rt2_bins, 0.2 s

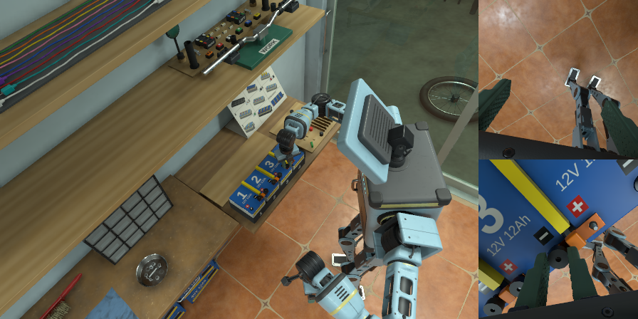R 400 -236 128, 0 1 -100, -89 -45 -1, 22. L 312 381 229, 0 0 -100, 15 -99 0, 104. Base. Camera 357 728 1474, 17 -59 -79, -98 -10 -14

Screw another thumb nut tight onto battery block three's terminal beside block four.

0 128 128 128 129 128 46 254 128 128 128 128 128 128 14 128 128 128
